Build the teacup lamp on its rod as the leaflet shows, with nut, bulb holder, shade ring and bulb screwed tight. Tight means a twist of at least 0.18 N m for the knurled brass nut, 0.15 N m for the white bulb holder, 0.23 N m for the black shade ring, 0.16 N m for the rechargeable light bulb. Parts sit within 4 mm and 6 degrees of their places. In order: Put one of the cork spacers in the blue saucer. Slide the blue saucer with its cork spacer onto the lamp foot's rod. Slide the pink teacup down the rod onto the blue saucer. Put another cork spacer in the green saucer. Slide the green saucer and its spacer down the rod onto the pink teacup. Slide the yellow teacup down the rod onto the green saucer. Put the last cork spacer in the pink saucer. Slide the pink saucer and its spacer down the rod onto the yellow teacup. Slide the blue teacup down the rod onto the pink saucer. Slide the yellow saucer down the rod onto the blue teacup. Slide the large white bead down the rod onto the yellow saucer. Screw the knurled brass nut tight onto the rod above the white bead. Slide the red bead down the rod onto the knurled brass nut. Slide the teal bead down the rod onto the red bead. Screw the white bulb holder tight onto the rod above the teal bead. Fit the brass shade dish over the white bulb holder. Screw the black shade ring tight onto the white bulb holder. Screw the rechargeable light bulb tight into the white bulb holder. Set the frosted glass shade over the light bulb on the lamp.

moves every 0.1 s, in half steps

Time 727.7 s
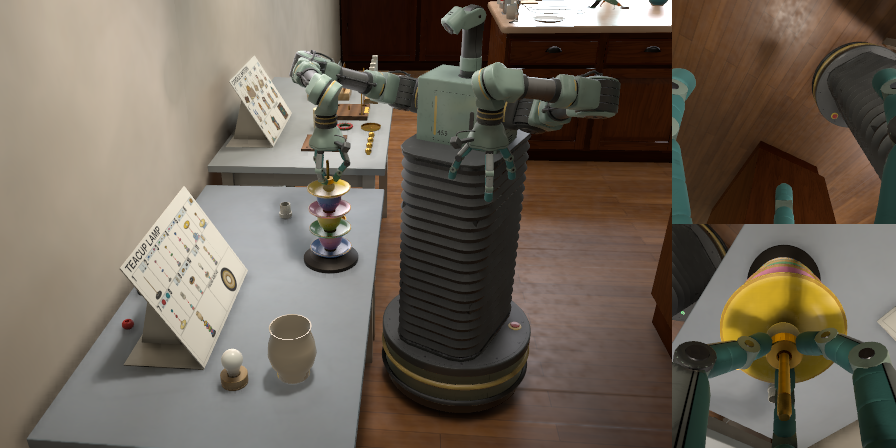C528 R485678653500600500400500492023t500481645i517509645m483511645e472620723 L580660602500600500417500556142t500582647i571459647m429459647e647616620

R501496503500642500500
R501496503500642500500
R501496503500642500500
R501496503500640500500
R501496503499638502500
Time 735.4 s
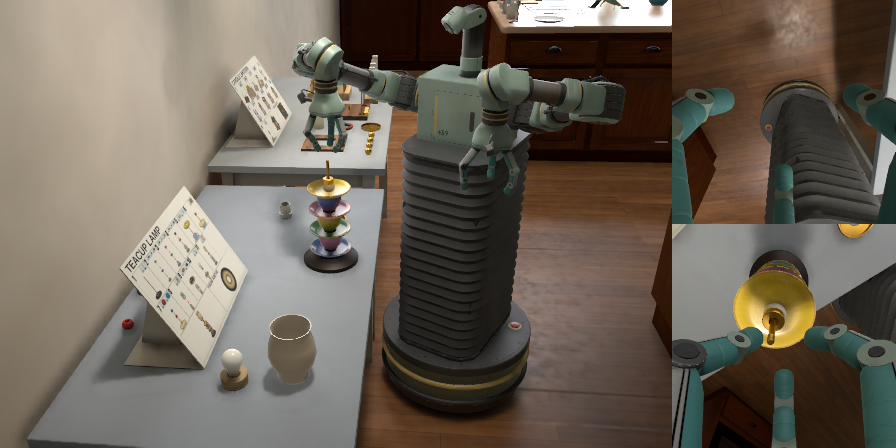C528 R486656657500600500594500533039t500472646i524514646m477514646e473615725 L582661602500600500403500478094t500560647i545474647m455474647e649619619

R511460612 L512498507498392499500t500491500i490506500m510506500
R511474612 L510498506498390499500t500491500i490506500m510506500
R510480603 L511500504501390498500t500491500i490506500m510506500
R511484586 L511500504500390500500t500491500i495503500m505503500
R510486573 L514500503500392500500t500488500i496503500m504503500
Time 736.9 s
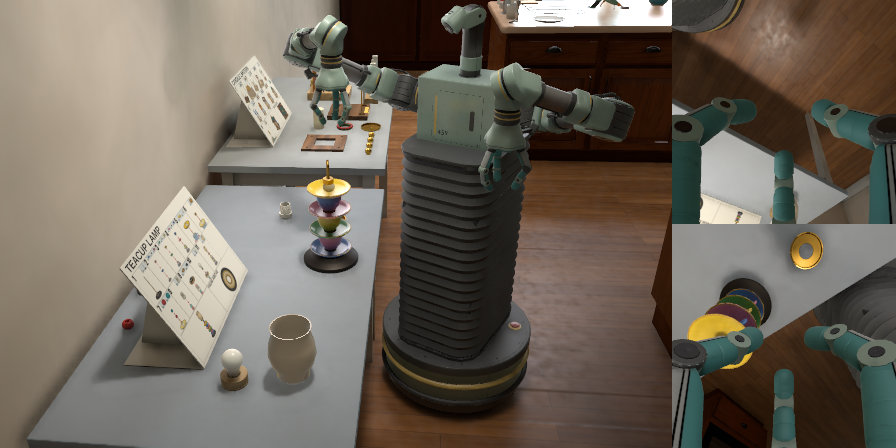C528 R489648689500600500594500533039t500472646i524514646m477514646e465612751 L590662604500600500589500455052t500534647i529483647m471483647e654629617

L507500503500436500500e502500501
L507500503500448500500e502498501
L506498502500466500500
L503498503500482500500
hold
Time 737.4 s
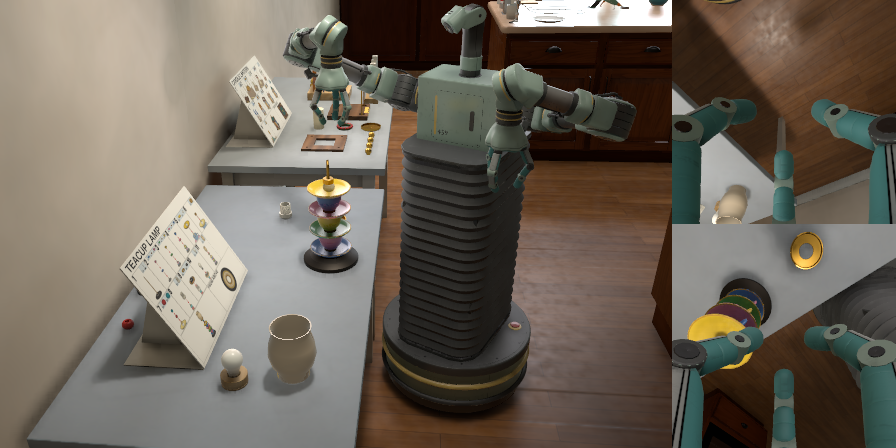C528 R489648689500600500594500533039t500472646i524514646m477514646e465612751 L591662604500600500599500484052t500534647i529483647m471483647e656628617

L501498503
hold
hold
hold
hold
L502494505
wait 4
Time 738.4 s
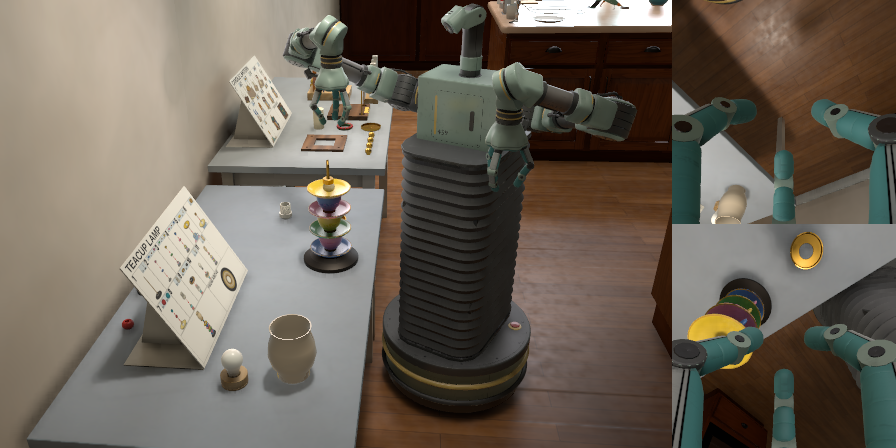C528 R489648689500600500594500533039t500472646i524514646m477514646e465612751 L591662604500600500599500484052t500534647i529483647m471483647e656628617

E507500
E528500
E560500
E594500
E621500
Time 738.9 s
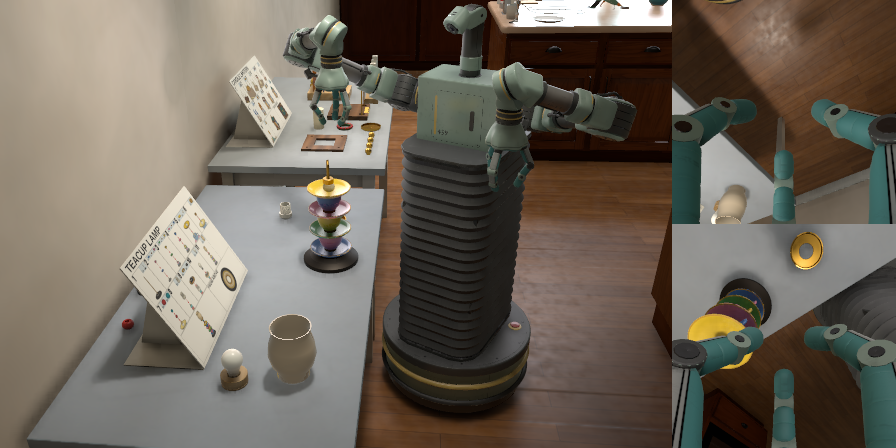C528 R489648689500600500594500533039t500472646i524514646m477514646e465612751 L591662604500600500599500484052t500534647i529483647m471483647e656628617

E637500
E640500
E628500
E604500
E569500
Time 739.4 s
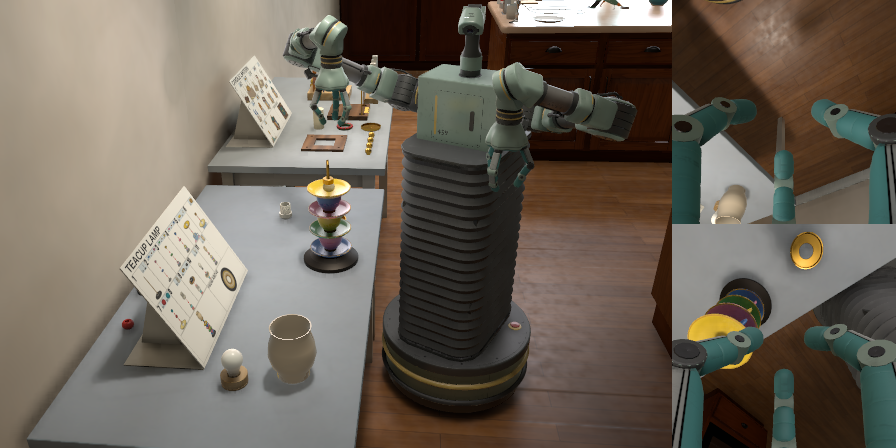C528 R489648689500600500594500533039t500472646i524514646m477514646e465612751 L591662604500600500599500484052t500534647i529483647m471483647e656628617

hold
hold
hold
hold
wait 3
B500501499
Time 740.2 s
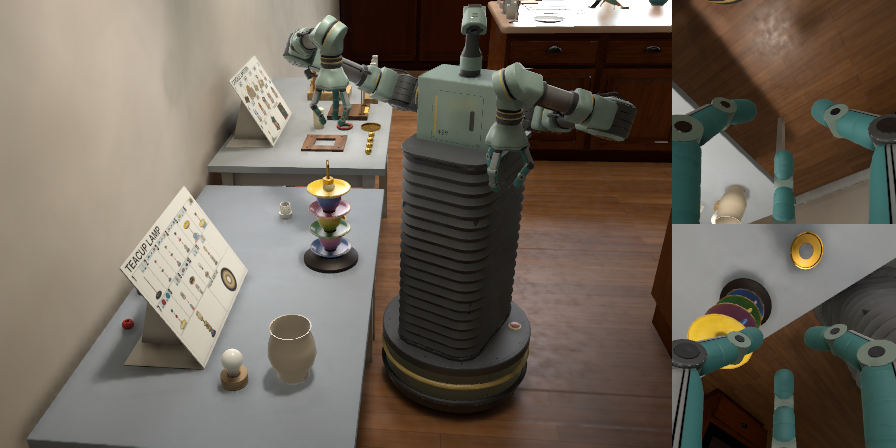C528 R489648689500600500594500533039t500472646i524514646m477514646e465612751 L591662604500600500599500484052t500534647i529483647m471483647e656628617

B501504497
B502507495
B503511492
B504515490
B506519487
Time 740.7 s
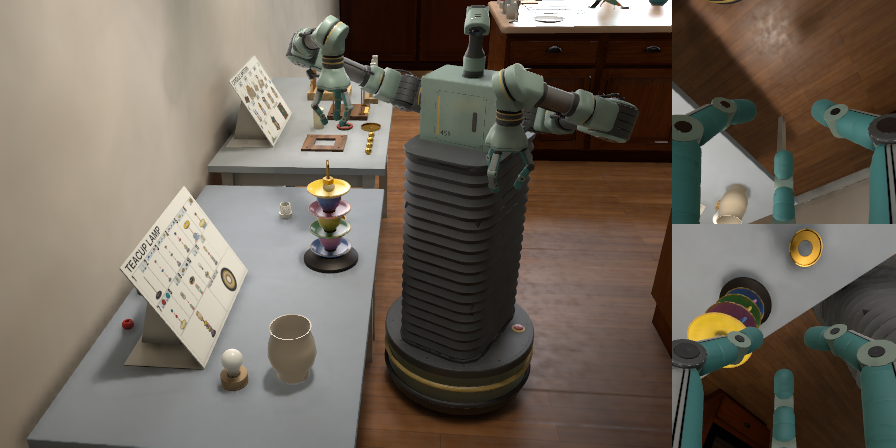C528 R490648688500600500595500531039t500472646i524514646m477514646e468613751 L591662601500600500598500481052t500534647i529483647m471483647e656628612

B507523484
B507527481
B508530479
B510533477
B511536475
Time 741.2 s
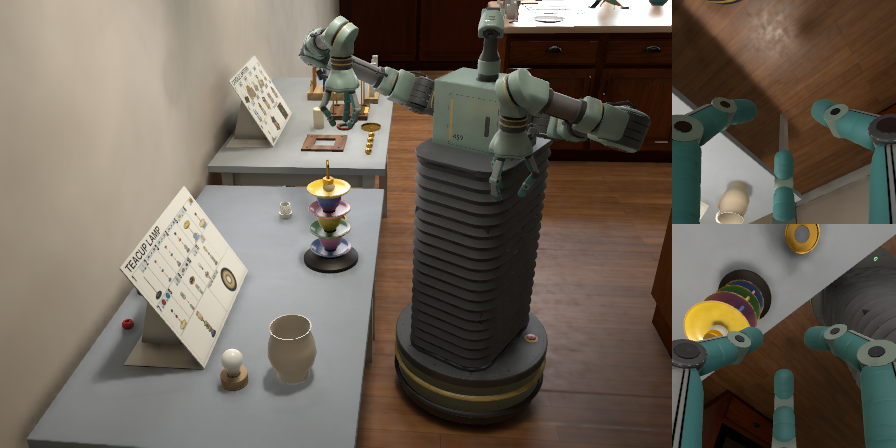C528 R497648684500600500597500524039t500472646i524514646m477514646e479613748 L591662590500600500597500474052t500534647i529483647m471483647e656628596

B511540472
B512543470
B514546468
B515549466
B515552464
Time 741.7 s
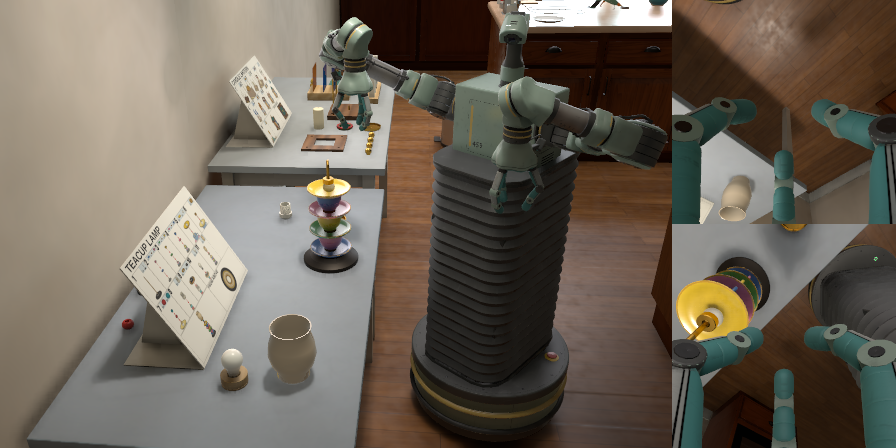C528 R505648677500600500599500514039t500472646i524514646m477514646e495613742 L589662574500600500594500465052t500534647i529483647m471483647e654628571

B516554462
B518556460
B518559458
B519561457
B520563455
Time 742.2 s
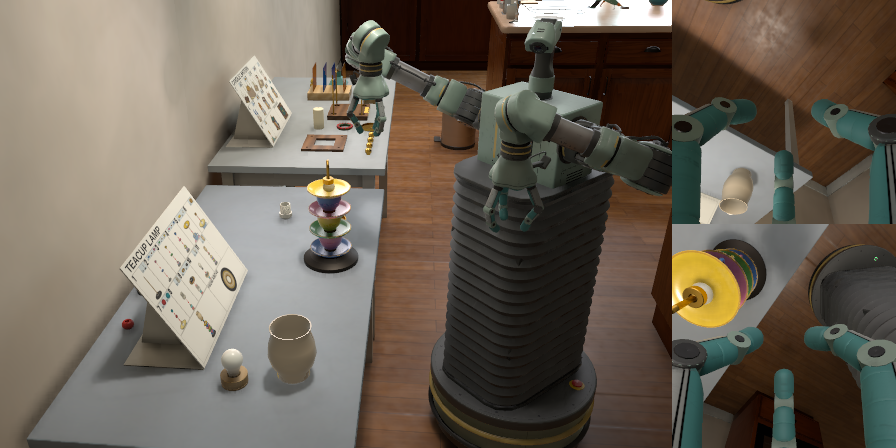C528 R515648666500600500600500499039t500472646i524514646m477514646e516613731 L583662552500600500587500451052t500534647i529483647m471483647e646628538

B520565454
B520567453
B521568452
B522569451
B523571450
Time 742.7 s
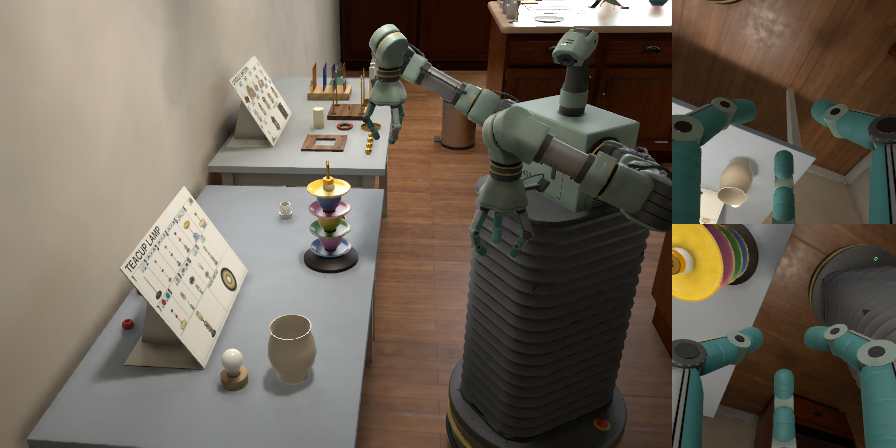C528 R526648650500600500598500480039t500472646i524514646m477514646e537613715 L570662525500600500576500435052t500534647i529483647m471483647e632628502

B523572449
B523572449
B523573449
B523573448
B523573447
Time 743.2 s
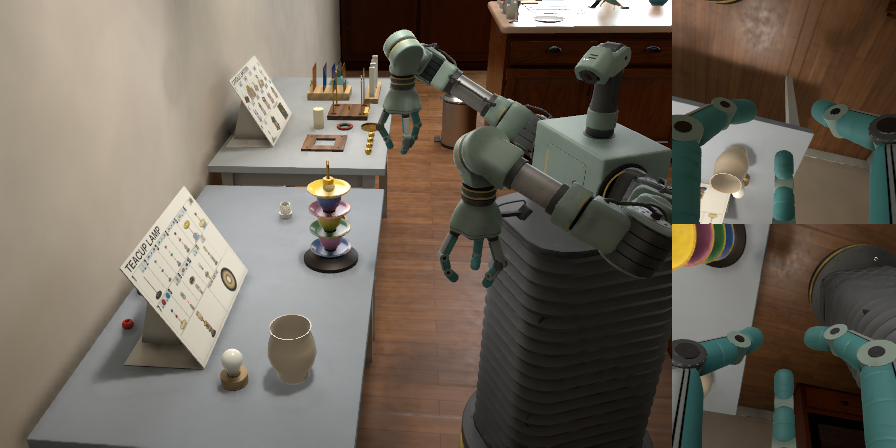C528 R533648632500600500592500461039t500472646i524514646m477514646e557613694 L553662500500600500562500422052t500534647i529483647m471483647e609628467

B523574448
B523574448
B523573449
B523572449
B523571449
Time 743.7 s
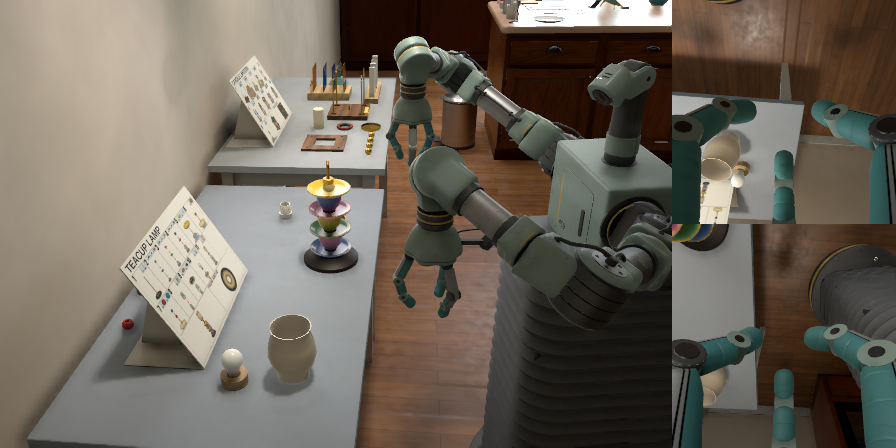C528 R537648612500600500583500444039t500472646i524514646m477514646e572613669 L531662479500600500546500411052t500534647i529483647m471483647e579628436

B522570450
B522569451
B521568452
B521567453
B520565454
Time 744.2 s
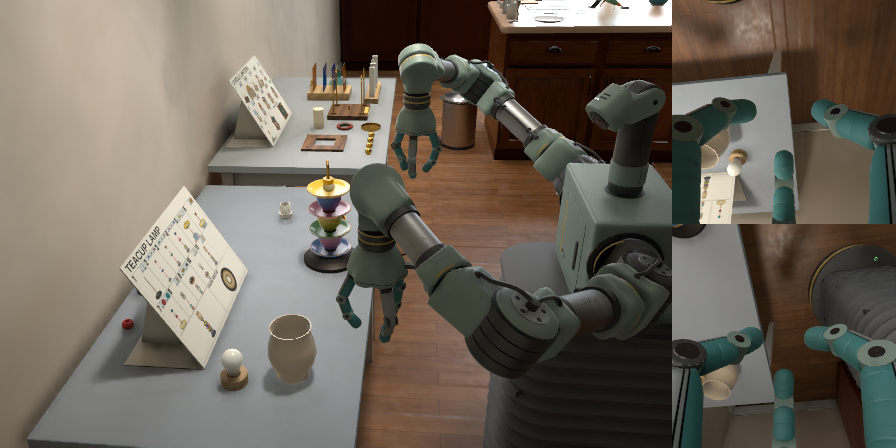C528 R537648594500600500571500430039t500472646i524514646m477514646e582613643 L506662465500600500529500404052t500534647i529483647m471483647e546628413

B520563455
B519561457
B518559459
B517557460
B516554462
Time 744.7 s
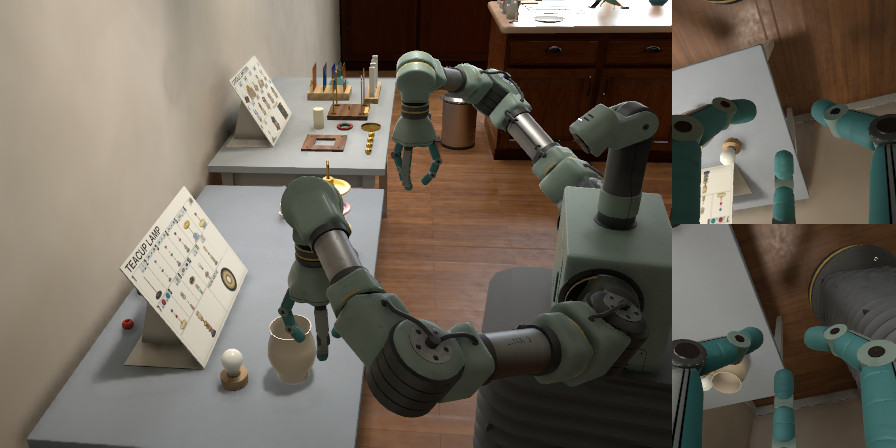C528 R534648578500600500559500419039t500472646i524514646m477514646e587613619 L483662455500600500513500401052t500534647i529483647m471483647e514628398

B515551464
B514548466
B514546468
B513543470
B512540472
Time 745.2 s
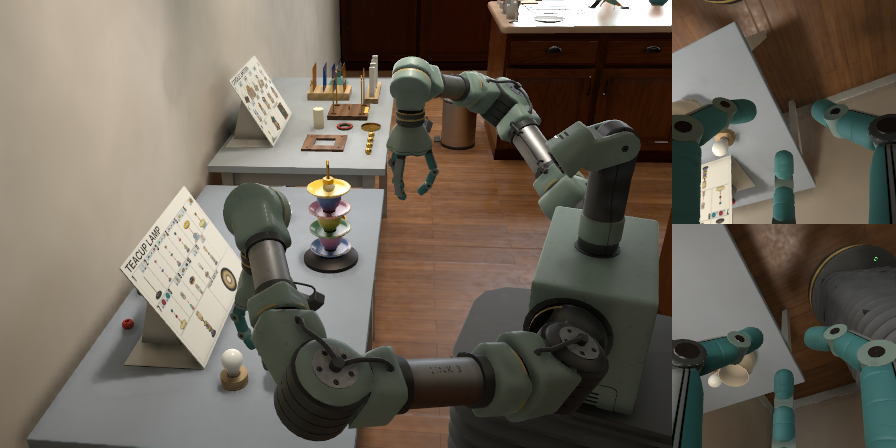C528 R530648566500600500549500413039t500472646i524514646m477514646e587613600 L464662450500600500501500400052t500534647i529483647m471483647e488628389

B510536474
B509533477
L506496502500500500500 B508529480
L504496502 B508526482
B507522484
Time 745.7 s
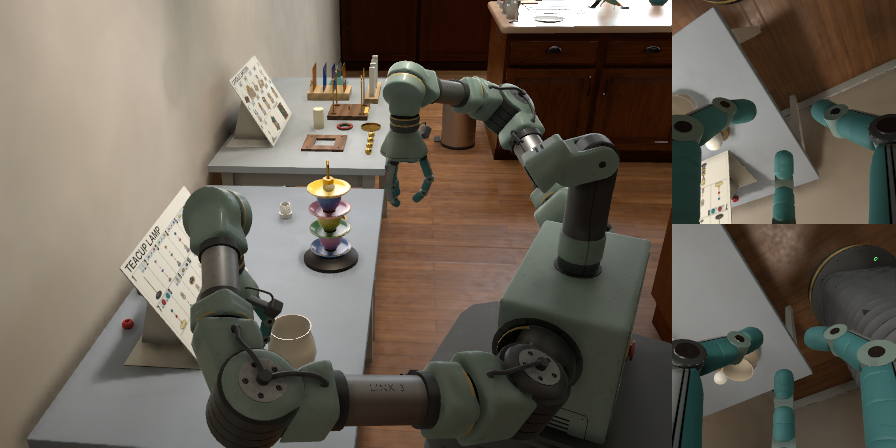C528 R527648558500600500541500409039t500472646i524514646m477514646e587613587 L452662448500600500492500400052t500534647i529483647m471483647e470628386

B505519487
B504515490
B503511492
B502507494
hold
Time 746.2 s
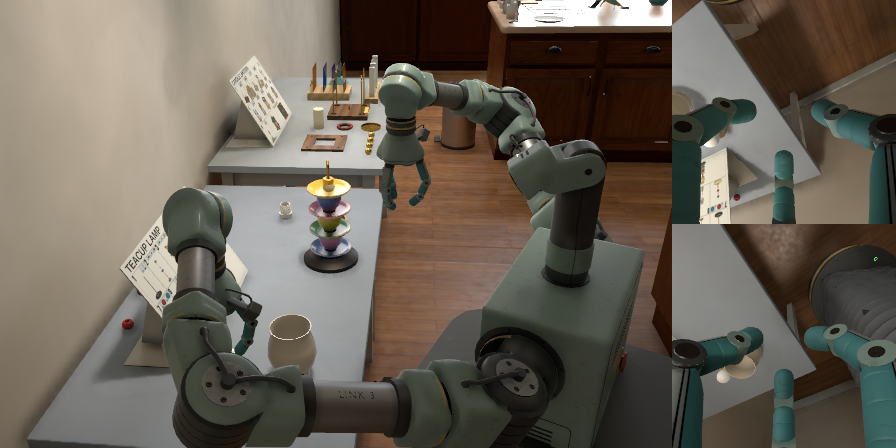C528 R525648555500600500538500407039t500472646i524514646m477514646e586612582 L446662448500600500489500401052t500534647i529483647m471483647e462628385

B500503497
B500508490
B501515480
B501523470
B502530461
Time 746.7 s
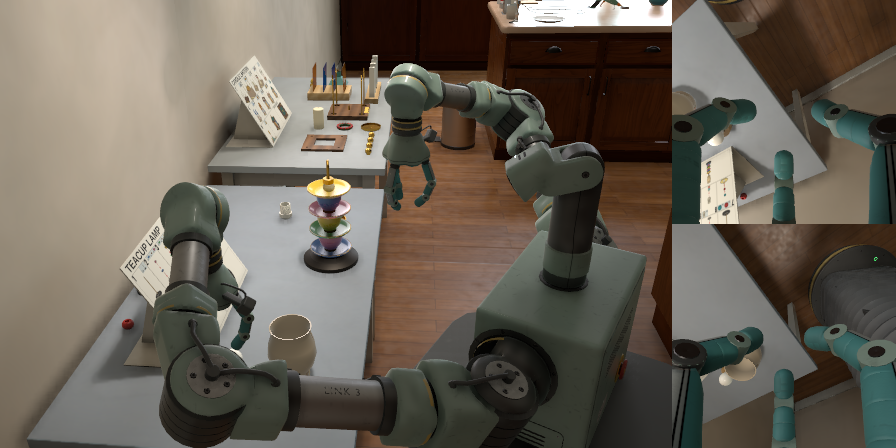C528 R529648554500600500532500405039t500472646i524514646m477514646e590612577 L443661452500600500483500401052t500534647i529483647m471483647e455628387

B502536453
B503542445
B503547438
B504551431
B505555427
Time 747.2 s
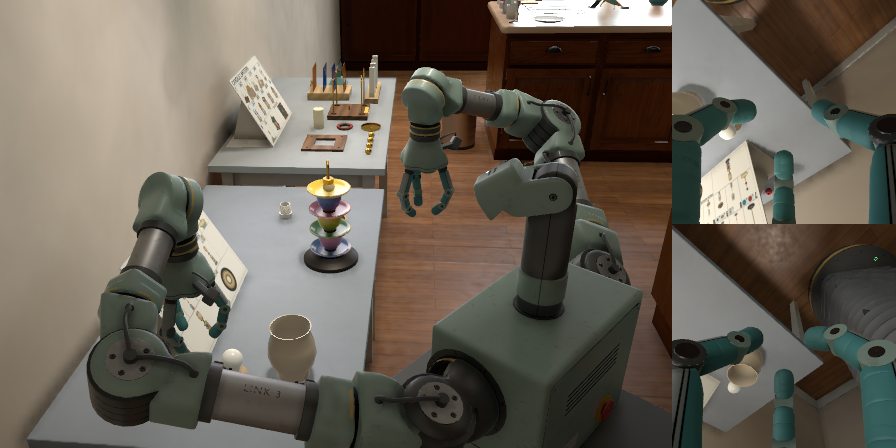C528 R537648544500600500512500401039t500472646i524514646m477514646e602613554 L432662463500600500463500407052t500534647i529483647m471483647e430628397

B505558423
B505561420
B506562418
B506562418
B506561419
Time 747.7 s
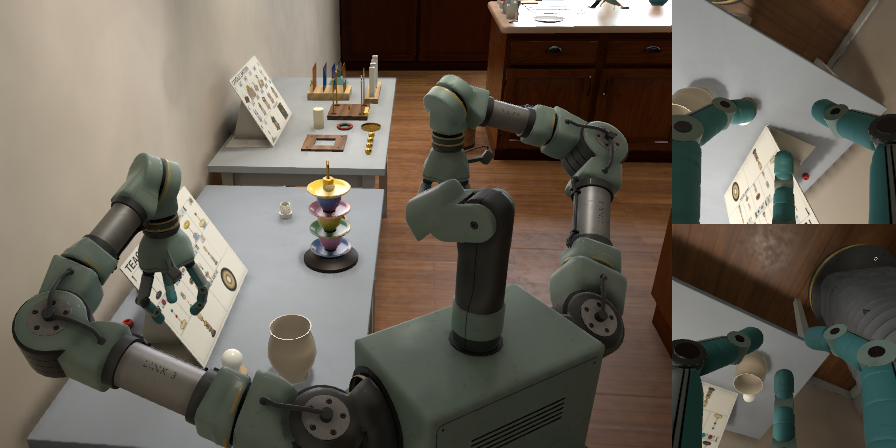C528 R545648529500600500482500402039t500472646i524514646m477514646e611613519 L421662482500600500437500422052t500534647i529483647m471483647e400628420

B506560421
B505557425
B504554429
B504550434
B504545440
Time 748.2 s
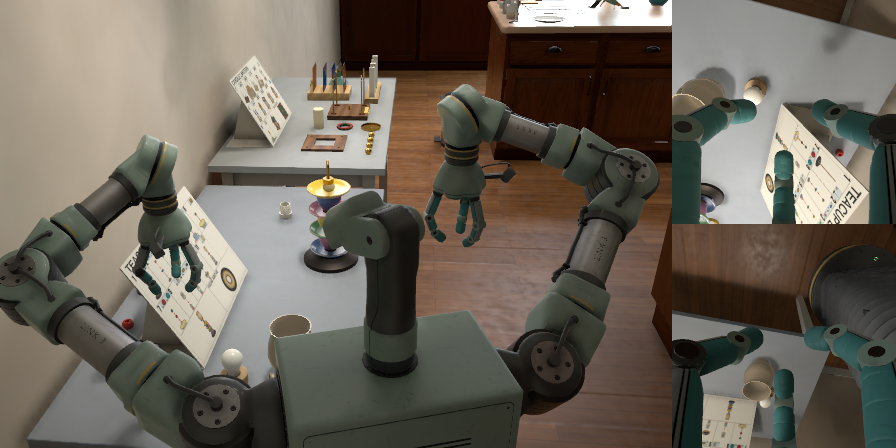C528 R549648514500600500456500410039t500472646i524514646m477514646e609613486 L416662503500600500418500443052t500534647i529483647m471483647e380628449

B503539447
B502534455
B501527464
B501520474
B501513483
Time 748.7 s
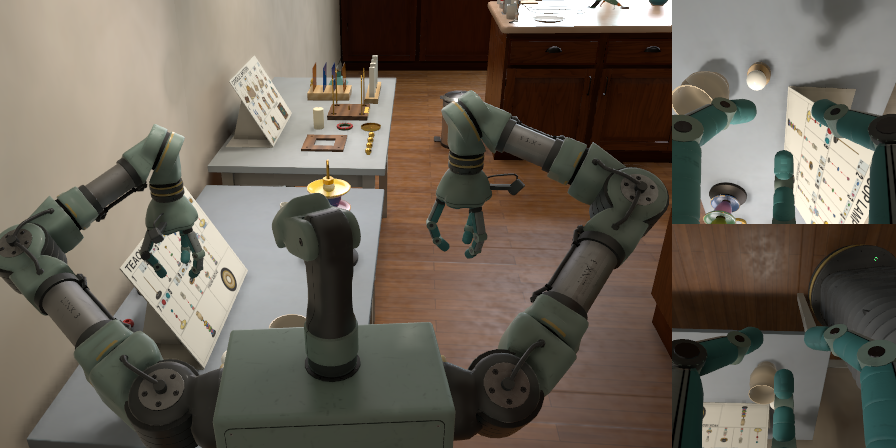C528 R549648505500600500442500418039t500472646i524514646m477514646e605613468 L416662515500600500410500456052t500534647i529483647m471483647e372628467

hold
hold
hold
hold
hold
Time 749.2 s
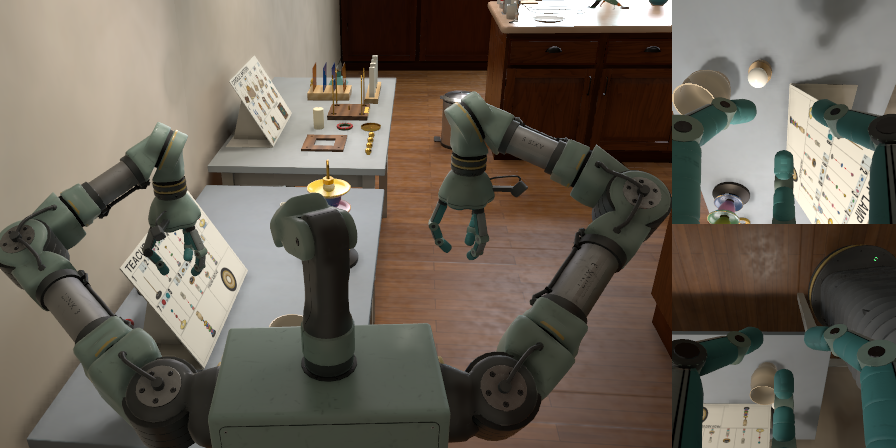C528 R550648504500600500441500419039t500472646i524514646m477514646e604612467 L417662516500600500410500457052t500534647i529483647m471483647e371628469

hold
hold
hold
hold
L483508494502496501500
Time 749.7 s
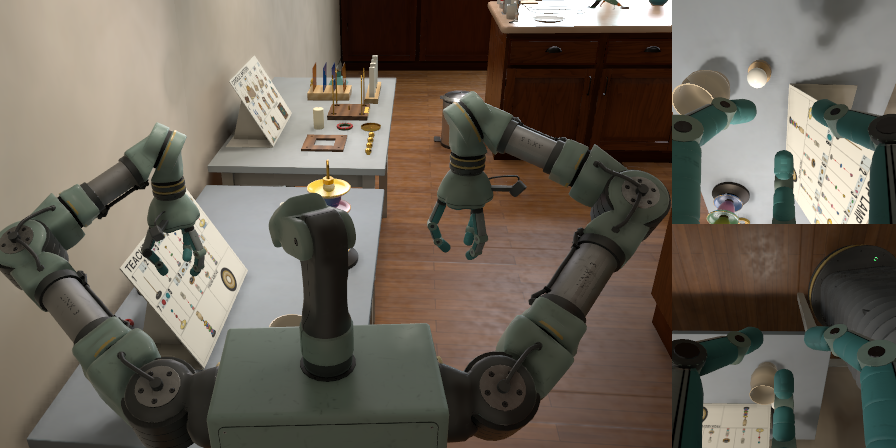C528 R549648504500600500441500419039t500472646i524514646m477514646e604612467 L417662516500600500410500457052t500534647i529483647m471483647e371628469

L460520490502494501500
L440532487504490500500
L427538485504488500500
L417546485506486501500
L407550482506486501500
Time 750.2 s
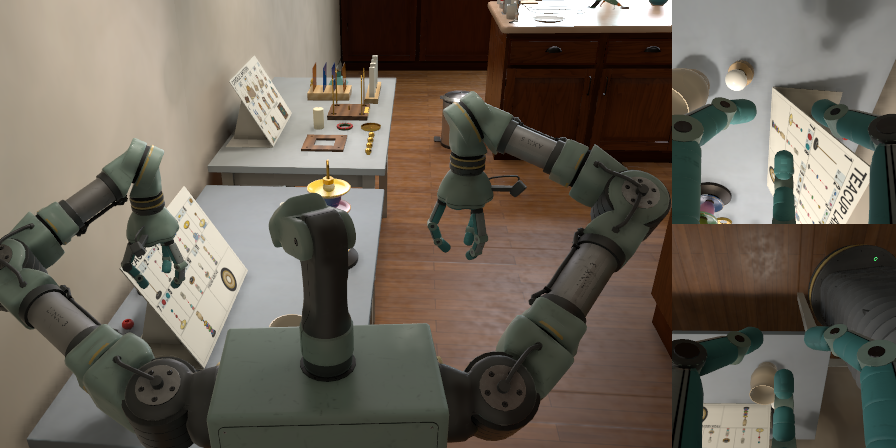C528 R549648504500600500441500419039t500472646i524514646m477514646e604612467 L405669514500600503413501451052t500534647i529483647m471483647e363634461

L400556481508484502500
L398556482508484502500
L398560487509484500500
L401564495511488501500
L406572506513492500500
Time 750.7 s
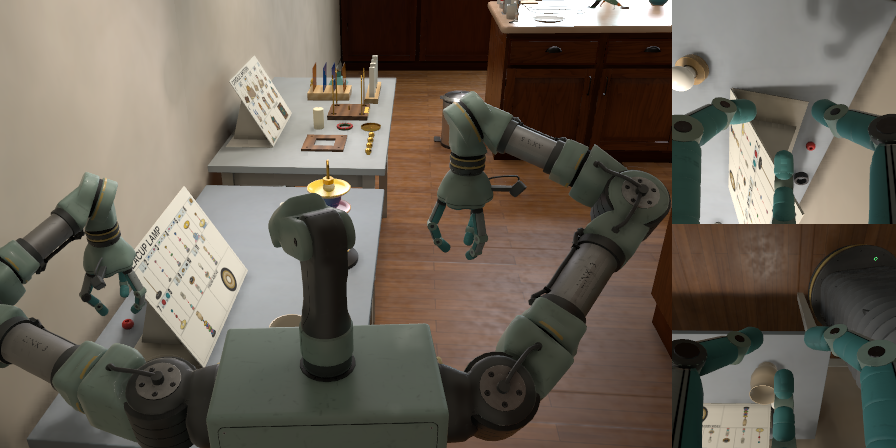C528 R549648504500600500441500419039t500472646i524514646m477514646e604613467 L385680511499600508418504442052t500534647i529483647m471483647e353644446

L414576517515496501500
L424582530518500500500
L433584539520504501500
L441586549521508501500
L447584555523510502500
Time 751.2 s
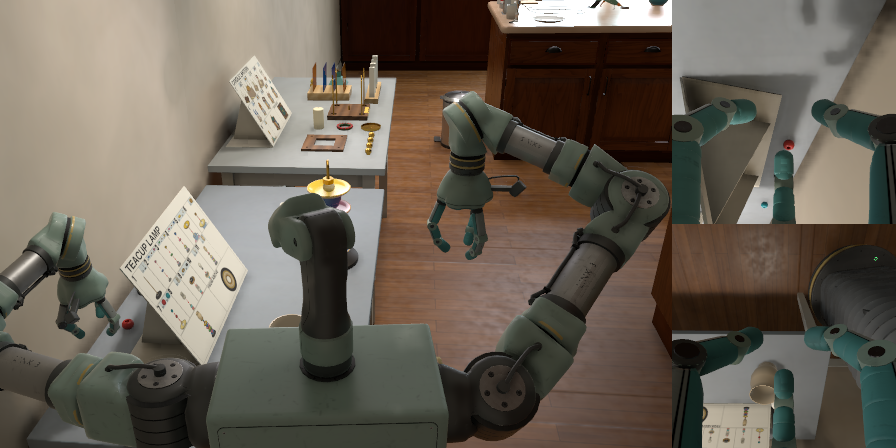C528 R549648504500600500441500419039t500472646i524514646m477514646e604613467 L367698517499598519419511442052t500534647i529483647m471483647e350652438

L456578555521512503500
L463572549519512502500
L471558542516510503500
L475548534514508502500
L480538528513506502500
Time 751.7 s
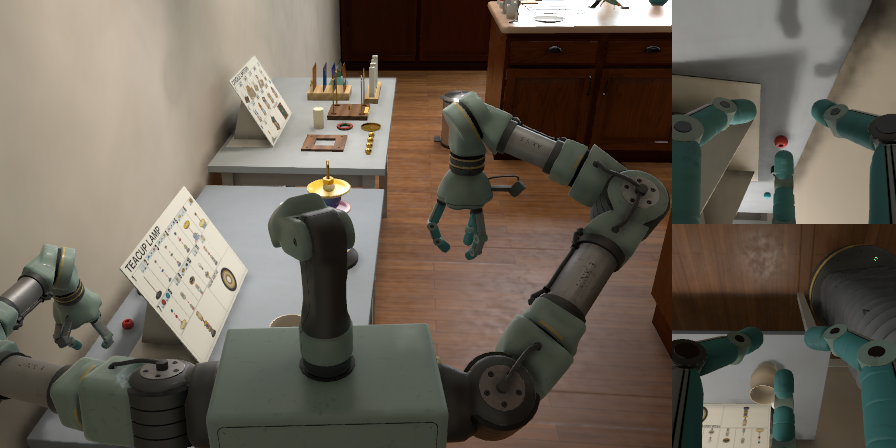C528 R549648504500600500441500419039t500472646i524514646m477514646e604613467 L358715529500594533414517451052t500534647i529483647m471483647e350658439

L484532524510504502500
L491518514
L497506507504502502500
L500498500
hold
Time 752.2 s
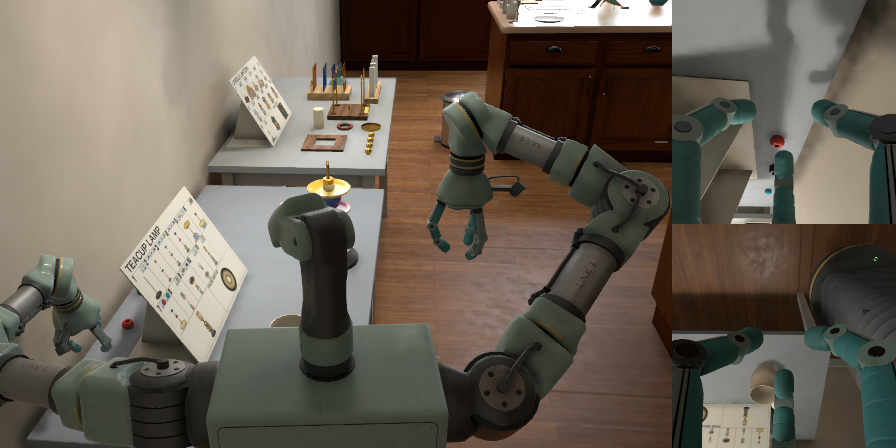C528 R549648504500600500441500419039t500472646i524514646m477514646e604613467 L355720533500593537413518454052t500534647i529483647m471483647e351661440

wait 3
L503496499
hold
hold
L502498514504500500500
L502502532509502500500
L502506552513504500500
L503508563516506499500
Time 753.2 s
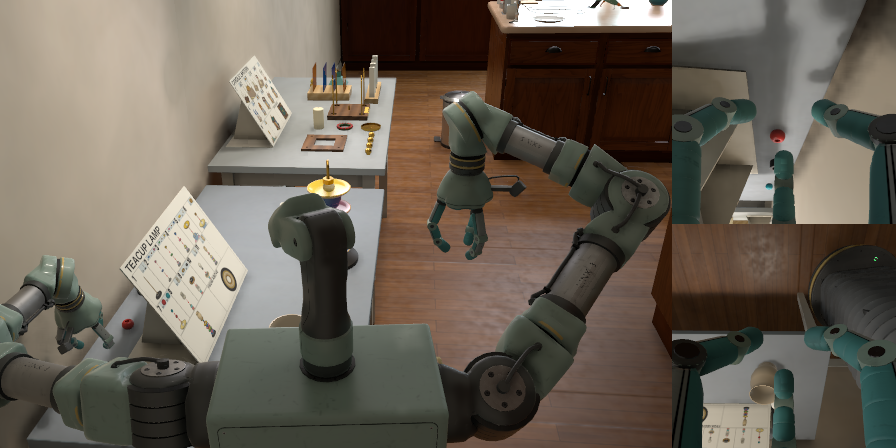C528 R549648504500600500441500419039t500472646i524514646m477514646e604612467 L355720538501591541413520456052t500534647i529483647m471483647e352662443

L503510572518506500500e524518547
L505514578521504499500e527518550
L507516579521504499500e531524555
L507518579520504501500
L510518578518504500500
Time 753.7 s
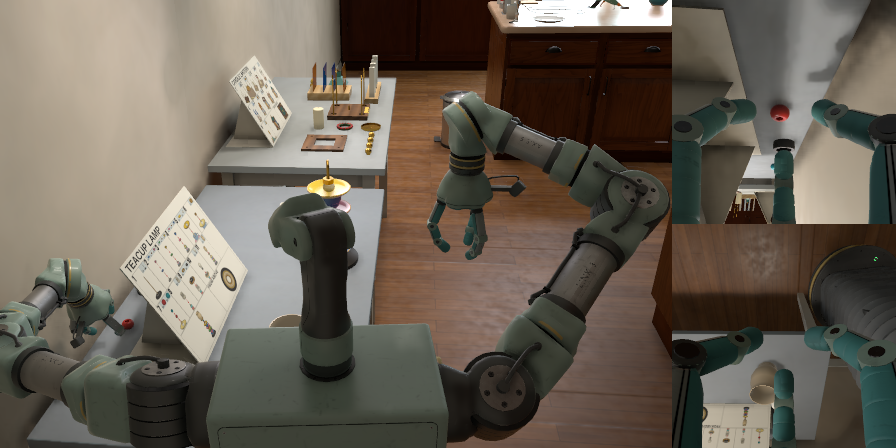C528 R549648504500600500441500419039t500472646i524514646m477514646e604612467 L356724555504585553411527463052t500534647i529483647m471483647e358666453

L510522576518502500500
L510520567515502501500
L509518555513500502500
L508512544511500501500
L509508533509500500500
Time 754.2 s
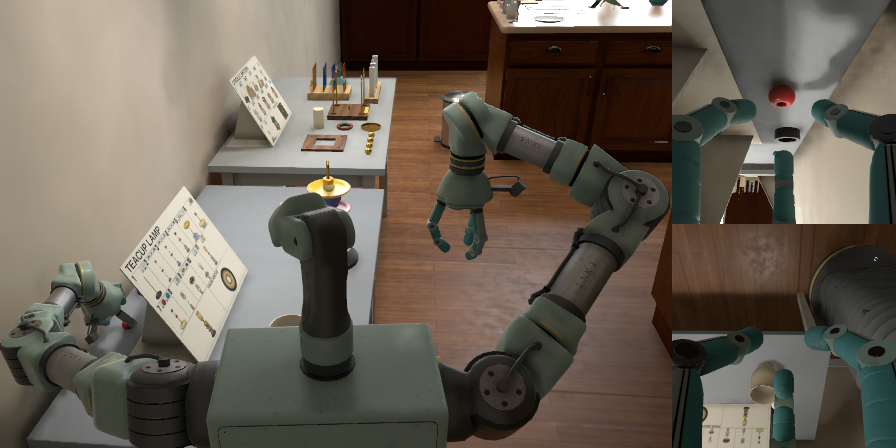C528 R549648504500600500441500419039t500472646i524514646m477514646e604612467 L358728569505579561411531467052t500534647i529483647m471483647e366672464

L506504520
hold
hold
hold
hold
L503504504
